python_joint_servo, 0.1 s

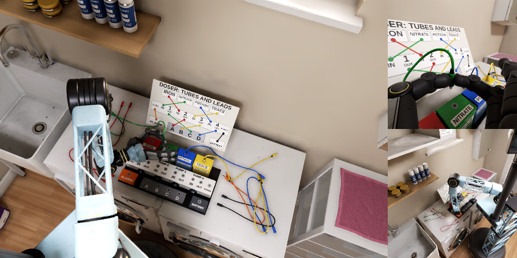R joints -50 74 7 114 -105 99 -84, 579 285 198, 92 -38 1, -38 -92 1, 3, tips 0 -16 157, 30 95 176, 0 11 160, -30 101 174. Torso joints 766. Base. Camera 169 -161 1401, 39 28 -88, 64 -76 5
arm.servo_j([-0.864, 1.283, 0.114, 1.997, -1.834, 1.720, -1.473])
arm.gripper.move(0.003)
arm.move_thumb(0.000, -0.016, 0.157)
arm.move_index(0.030, 0.095, 0.176)
arm.move_middle(0.000, 0.011, 0.160)
arm.move_ring(-0.030, 0.101, 0.174)
torso.move(0.766)
base.move(0.000, 0.000, 0.000)

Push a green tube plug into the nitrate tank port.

arm.servo_j([-0.853, 1.355, 0.087, 1.955, -1.855, 1.711, -1.438])
arm.gripper.move(0.000)
arm.move_thumb(0.000, -0.002, 0.149)
arm.move_index(0.030, 0.094, 0.176)
arm.move_middle(0.000, -0.012, 0.145)
arm.move_ring(-0.030, 0.107, 0.170)
